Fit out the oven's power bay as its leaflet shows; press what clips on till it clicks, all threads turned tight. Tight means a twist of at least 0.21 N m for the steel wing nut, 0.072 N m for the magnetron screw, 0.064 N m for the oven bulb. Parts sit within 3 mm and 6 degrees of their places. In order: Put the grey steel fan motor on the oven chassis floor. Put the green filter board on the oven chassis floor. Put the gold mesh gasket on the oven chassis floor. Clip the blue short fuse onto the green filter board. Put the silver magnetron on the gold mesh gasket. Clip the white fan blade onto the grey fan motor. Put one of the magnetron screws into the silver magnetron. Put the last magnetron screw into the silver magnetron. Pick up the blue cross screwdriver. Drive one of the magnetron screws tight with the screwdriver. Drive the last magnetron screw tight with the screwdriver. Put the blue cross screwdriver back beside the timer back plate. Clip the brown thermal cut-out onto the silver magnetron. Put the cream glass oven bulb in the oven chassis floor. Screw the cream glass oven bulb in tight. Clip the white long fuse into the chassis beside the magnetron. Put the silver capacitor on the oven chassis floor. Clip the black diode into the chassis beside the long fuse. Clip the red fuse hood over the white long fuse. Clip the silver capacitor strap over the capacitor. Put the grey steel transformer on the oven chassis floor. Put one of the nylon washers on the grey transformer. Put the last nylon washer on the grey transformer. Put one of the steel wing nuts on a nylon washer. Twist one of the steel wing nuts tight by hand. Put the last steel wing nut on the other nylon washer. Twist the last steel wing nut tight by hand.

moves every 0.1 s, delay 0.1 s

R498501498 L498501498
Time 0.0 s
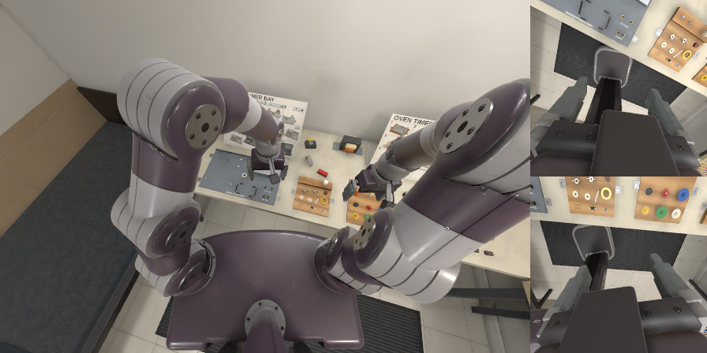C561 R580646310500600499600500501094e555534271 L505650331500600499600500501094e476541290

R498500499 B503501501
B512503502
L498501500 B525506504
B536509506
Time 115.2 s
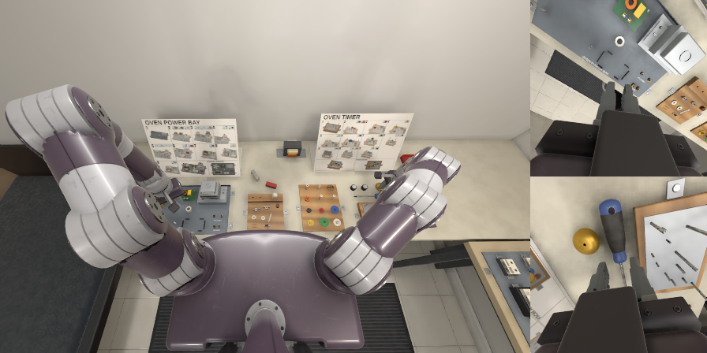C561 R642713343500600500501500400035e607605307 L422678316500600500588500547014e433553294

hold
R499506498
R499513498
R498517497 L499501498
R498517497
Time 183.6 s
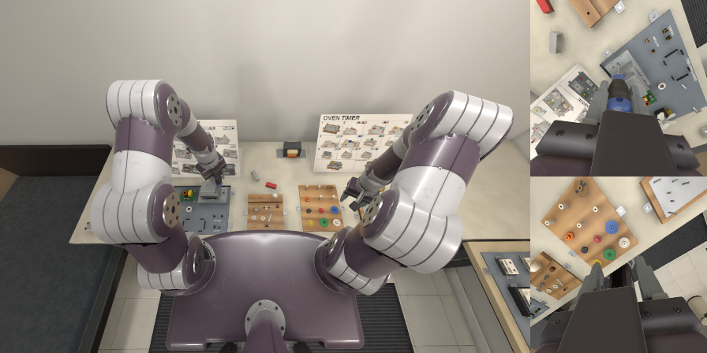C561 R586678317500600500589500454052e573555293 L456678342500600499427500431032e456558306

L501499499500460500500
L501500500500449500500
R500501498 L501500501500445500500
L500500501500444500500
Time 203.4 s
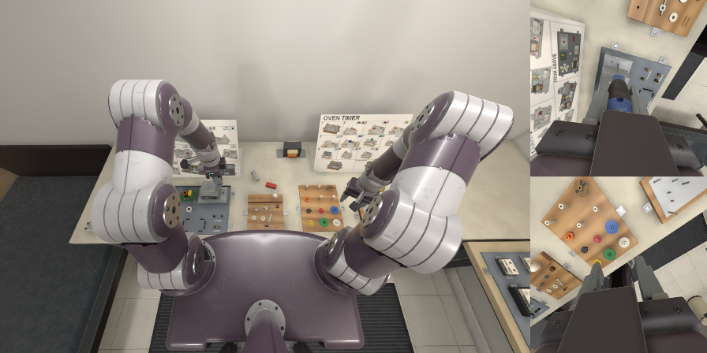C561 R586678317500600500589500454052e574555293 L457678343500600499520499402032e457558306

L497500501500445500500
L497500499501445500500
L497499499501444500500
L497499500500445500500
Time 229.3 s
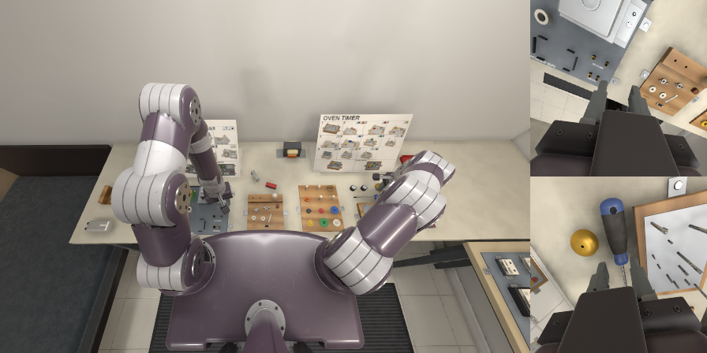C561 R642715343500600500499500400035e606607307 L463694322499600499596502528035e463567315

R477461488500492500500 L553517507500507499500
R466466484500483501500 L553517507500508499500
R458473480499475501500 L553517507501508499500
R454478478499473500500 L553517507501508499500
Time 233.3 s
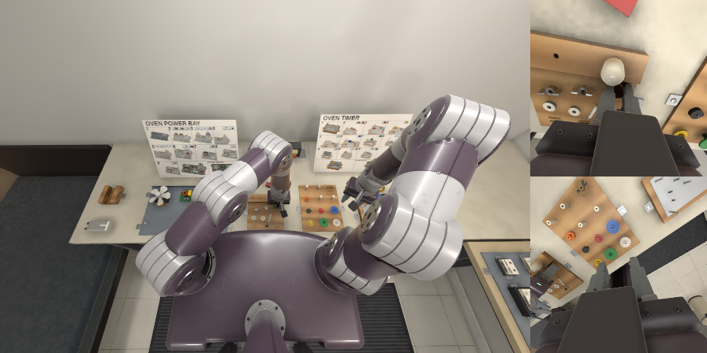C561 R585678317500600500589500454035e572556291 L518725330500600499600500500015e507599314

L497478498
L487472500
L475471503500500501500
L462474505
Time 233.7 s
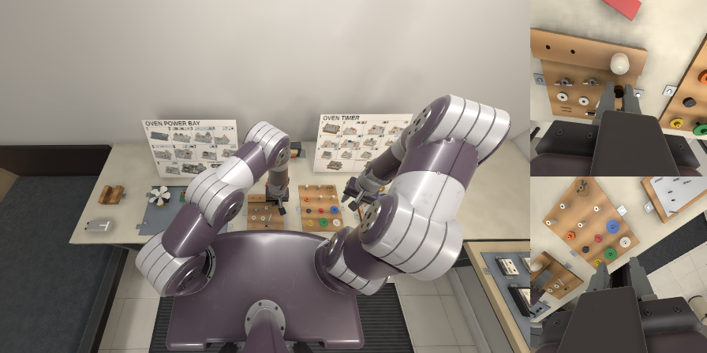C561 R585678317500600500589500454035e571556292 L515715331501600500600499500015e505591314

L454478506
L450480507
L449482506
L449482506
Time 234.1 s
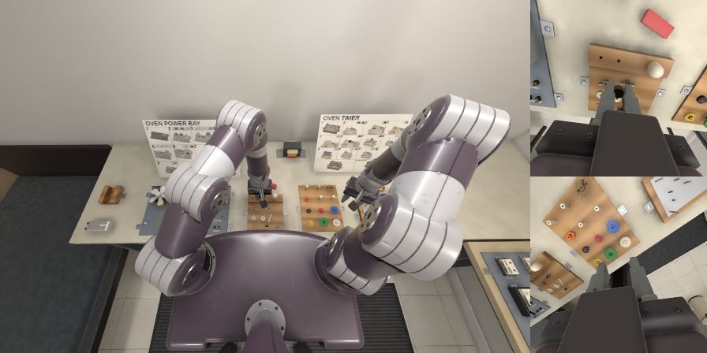C561 R585678317500600500589500454035e572556291 L496705334501600500600499500015e491579318

L450482506
L450482506
L449482506
L449482506
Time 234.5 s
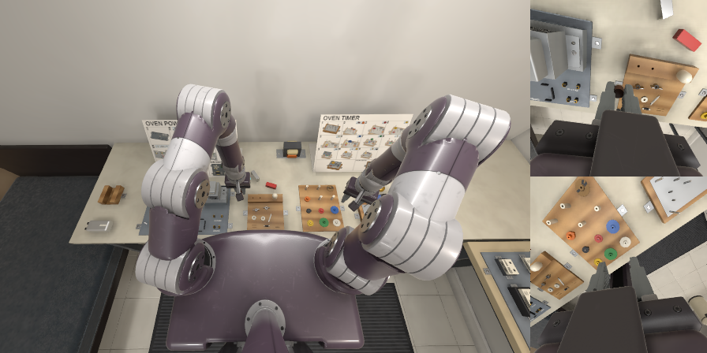C561 R585678317500600500589500454035e572556291 L475697338501600500600499500015e474571320

L449482506
R500500498 L449482506
L450484506
L455493505
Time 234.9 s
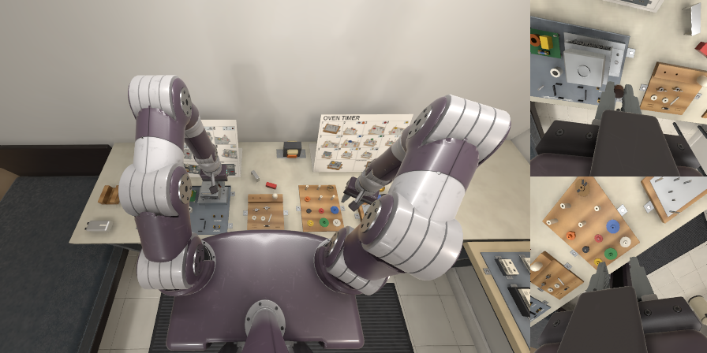C561 R585678317500600500589500454035e572556291 L454689341501600500600499500015e456564318

L462502505
L477512503
L491517500
L499512498
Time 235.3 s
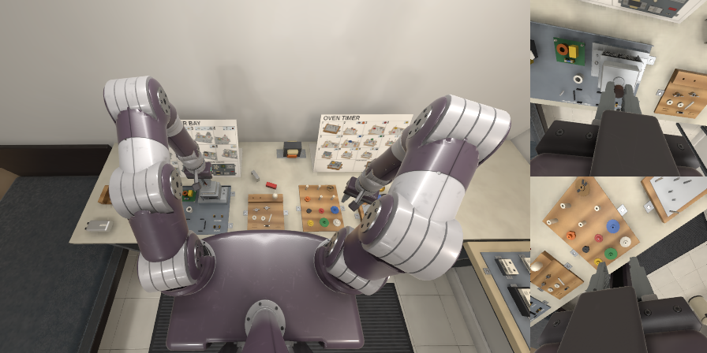C561 R585678317500600500589500454035e573556291 L442690343500600499600500500015e446565318

hold
hold
hold
hold
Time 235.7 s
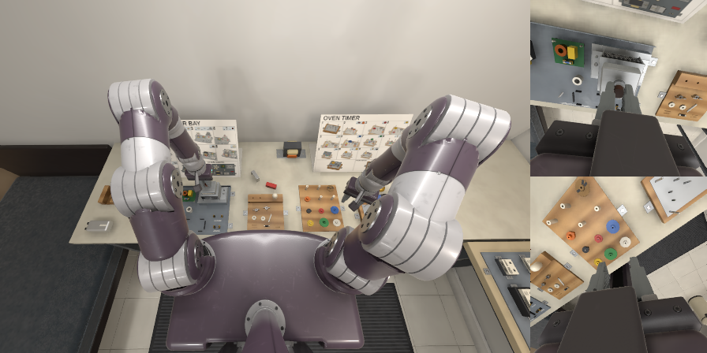C561 R585678317500600500589500454035e572556291 L442692343500600500600500500015e445567319

hold
L500502499
L500504499
L500505498
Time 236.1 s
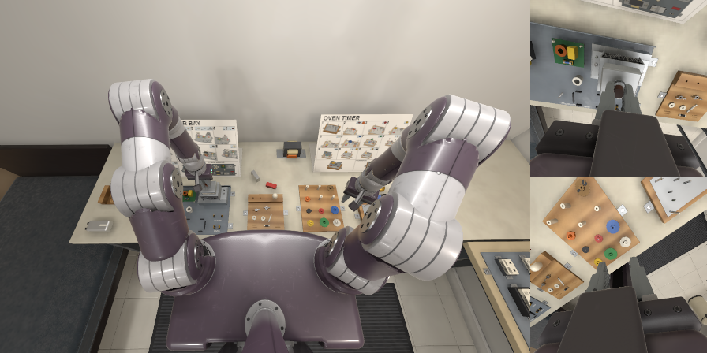C561 R585678317500600500589500454035e572556291 L442693343500600499600500500015e445568320

L500506498
L500506498
L500506498
L500500498
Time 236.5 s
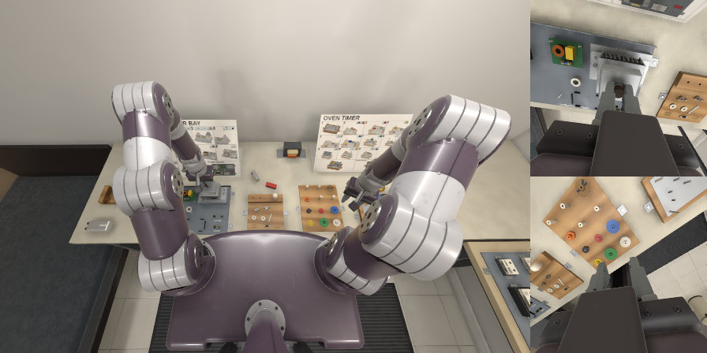C561 R585678317500600500589500454035e572556292 L442695343500600499600500500015e445569321

L499500499
hold
hold
hold
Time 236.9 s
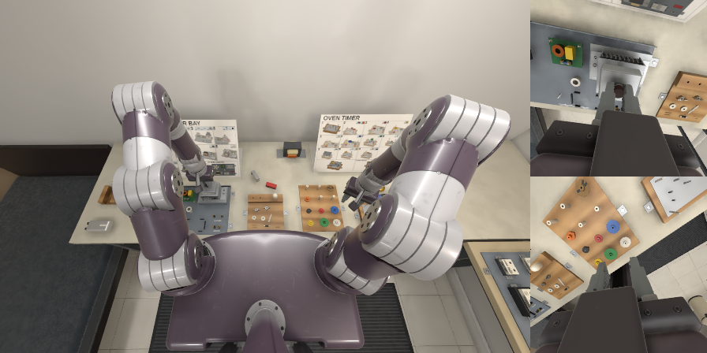C561 R585678317500600500589500454035e572556291 L442695343500600499600500500015e445569321

hold
L499502499
L499504499
L500505500
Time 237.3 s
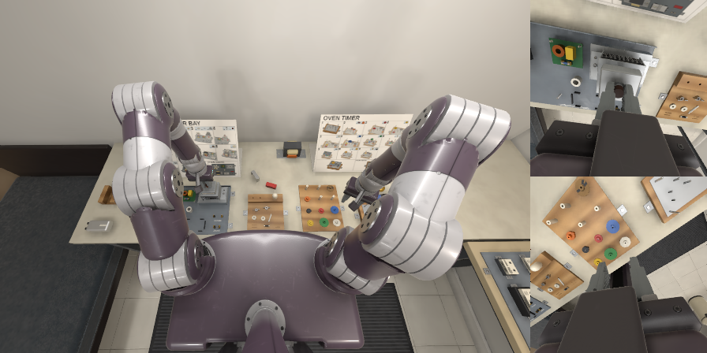C561 R585678318500600500589500454035e572556292 L442695343500600499600500500015e445569321

L499506500
L499508500
L499509500
hold
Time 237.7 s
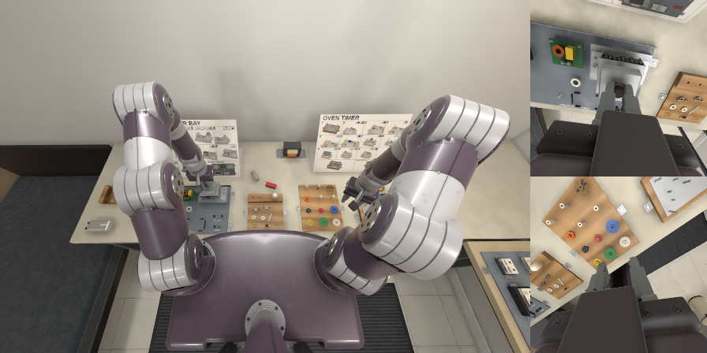C561 R585678318500600500589500454035e572556293 L441695344500600500600500500016e444570322

hold
L499503499
L499499499500500500500
L499498499
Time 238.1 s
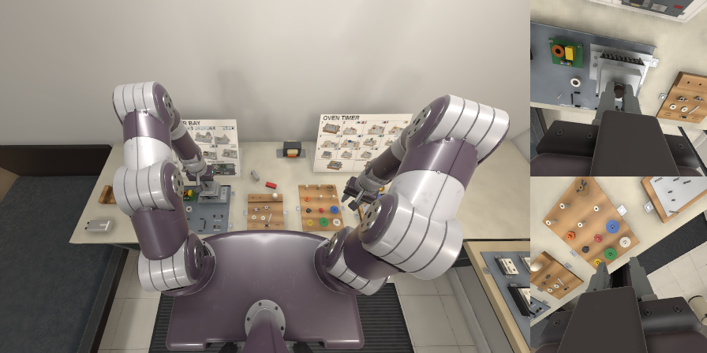C561 R585678318500600500589500454035e572556292 L442695344500600499600500500015e445569321

hold
hold
hold
hold
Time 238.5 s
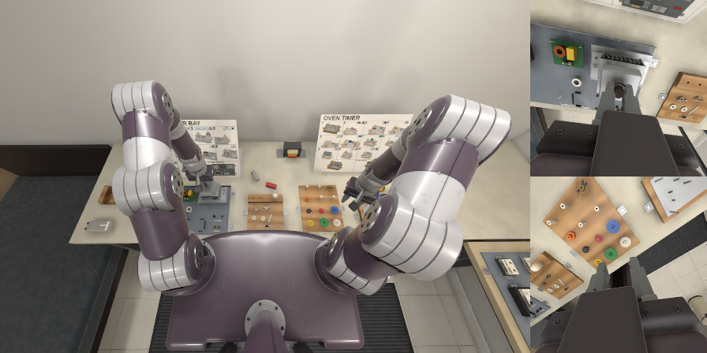C561 R585678317500600500589500454035e572556291 L442694343500600500600500500015e445568320

hold
L501501499
hold
hold
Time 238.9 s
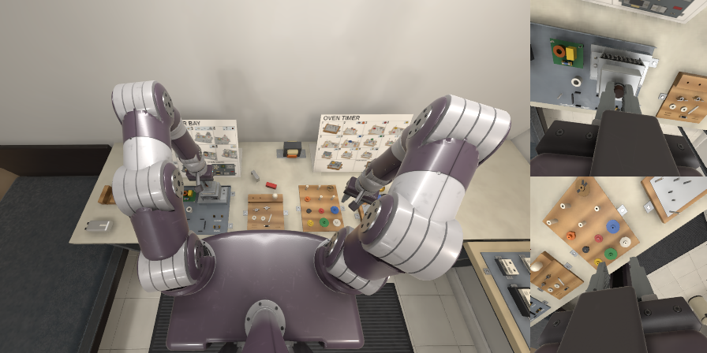C561 R585678317500600500589500454035e572556291 L442694343500600499600500500015e445569320

hold
L500502497
L500503497
L500504497
L500504497
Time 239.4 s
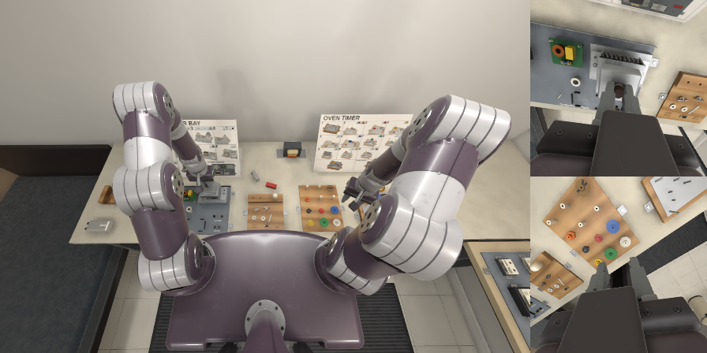C561 R585678317500600500589500454035e572556291 L442695343500600499600500500015e445569321

L500504498
L500500498
hold
hold
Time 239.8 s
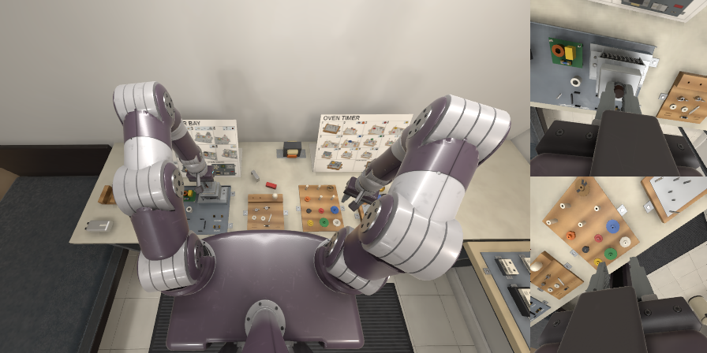C561 R585678317500600500589500454035e572556292 L442695343499600500600501500015e445569321

hold
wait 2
L500502498
L500504498
L500505498
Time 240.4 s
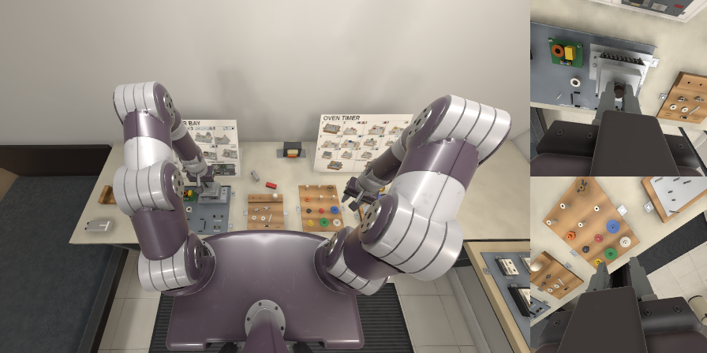C561 R585678317500600500589500454035e572556291 L442695343500600499600500500015e445569321

L500506498
L500508498
L500509498
hold
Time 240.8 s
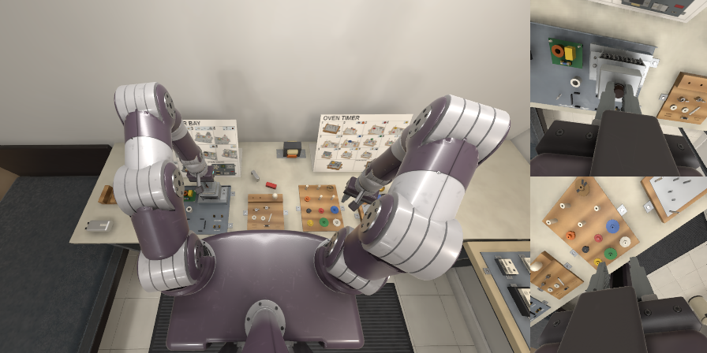C561 R585678318500600500589500454035e572556292 L442695343499600500600501500015e445570322

hold
R491504502500492500508 L500505498500500500514
R482508505500483500500 L500502498
R474511507500476500500 L500501498
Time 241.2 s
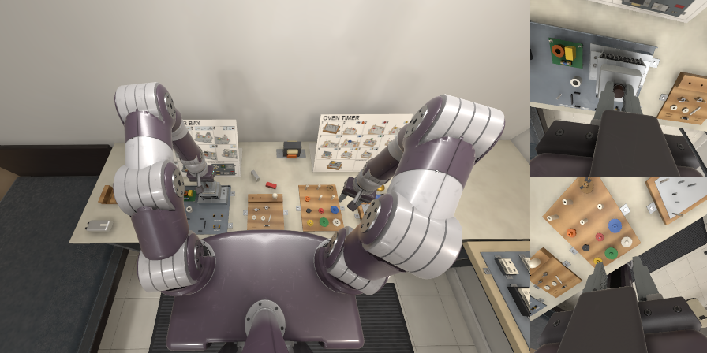C561 R581680319500600500594500465043e570557294 L442696343499600499600501500029e445570321

R468512508500470500500 L499497498
R465514508501467500500 L499488497
R463515508501465500500 L498479495500499499500
R463515509500465501500 L490477484500494499500
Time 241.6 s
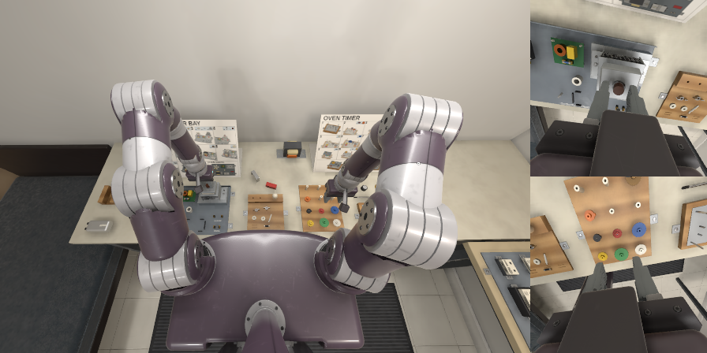C561 R569685323501600500600499505043e565560298 L442692342499600500600501500029e446568320

R463515510500465501500 L481478472500487500500
R462516510501465501500 L474479463500481500500
R463516510501465500500 L470481458500478500500
R463515510501465500500 L470483458500477500500
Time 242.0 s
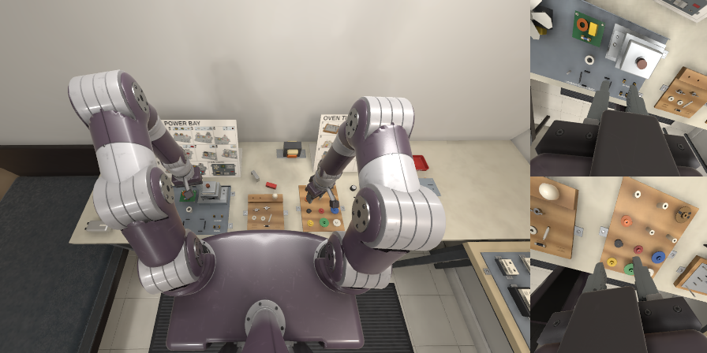C561 R553691328500600500583500555043e554566306 L433682331500600500598500522029e440558310

R463515510500464501500 L473488462500478499500
R463516511500464501500 L481498472500485499500
R464516511501465501500 L489506482499493500500
R464516511501465501500 L495507491499497500500
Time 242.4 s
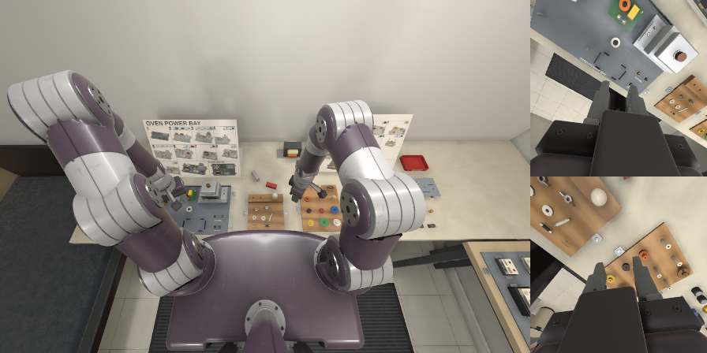C561 R538698334501600500544500590043e542572311 L424678318500600501589500546029e432552300

R464516511500465500500
R466514510500467500500
R469513508501470501500
R476511505501476501500
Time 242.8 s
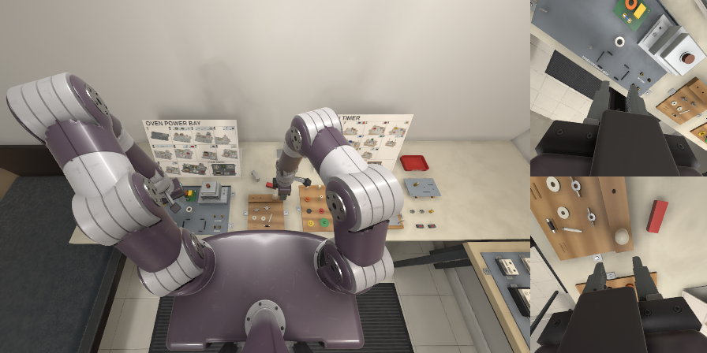C561 R523704338501600499495501600043e531580313 L423680316500600500588500548029e430553300

R483508504501483501500
R491504502500491501500
hold
L501500498
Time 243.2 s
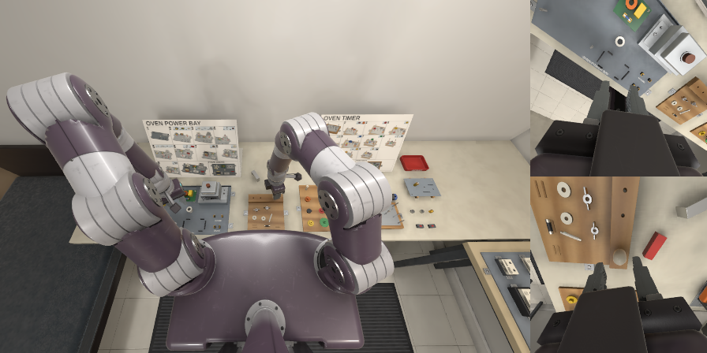C561 R516707341500600500473501596043e526584314 L423680316500600500588500548029e431553300

R502500498501500500500
R501500498
hold
hold
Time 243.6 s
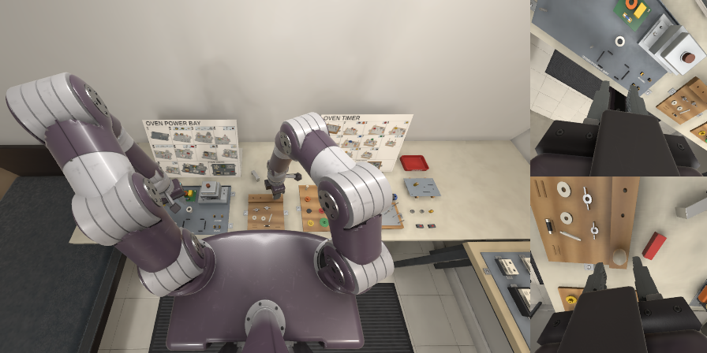C561 R516707341500600500473500596043e526584314 L423679316500600500588500548029e430553300

hold
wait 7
R503501498
hold
hold
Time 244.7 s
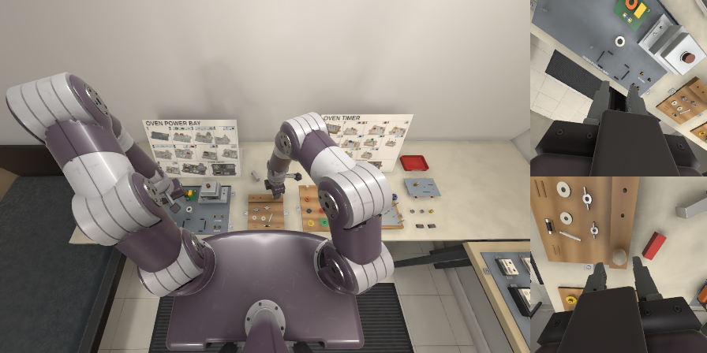C561 R517707341500600500473500596043e526584314 L423679316500600500588500548029e430553300

hold
R501508499
R502515500
R502518500
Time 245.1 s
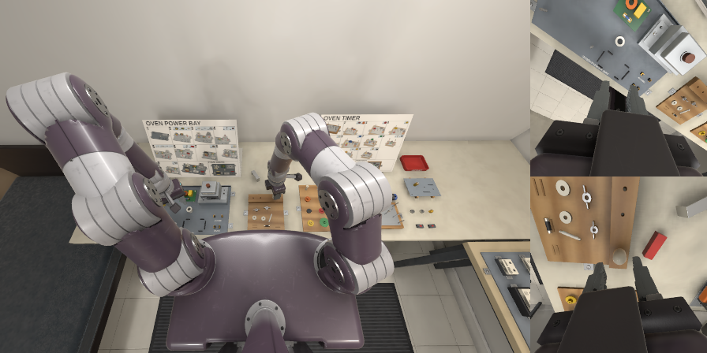C561 R517708341500600500473500596043e526585315 L423679316500600500588500548029e430553300

R502518499
R501516498
R501514498
R501510498
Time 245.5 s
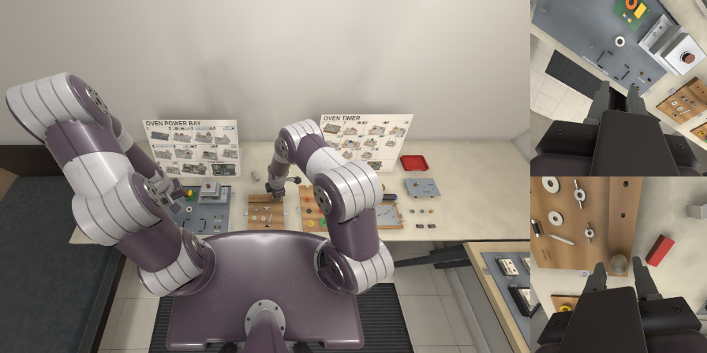C561 R517716341500600500473500596043e525593317 L423679316500600500588500548029e430553300

R501508498
hold
hold
hold
